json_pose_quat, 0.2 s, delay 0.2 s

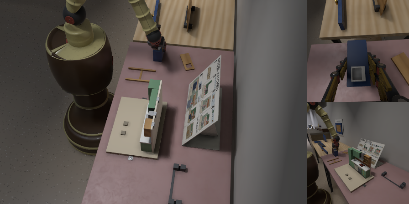R 500 9 72, 11 54 -83, 98 -19 0, 53. Base. Camera 476 -1524 1511, -1 61 -79, 100 -2 -2
{"arm": {"position": [0.500, 0.009, 0.072], "rotation": [0.183, -0.740, -0.608, -0.224], "gripper": 0.053}, "base": [0.000, 0.000, 0.000]}

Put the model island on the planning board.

{"arm": {"position": [0.498, 0.001, 0.102], "gripper": 0.044}, "base": [0.000, 0.000, 0.001]}
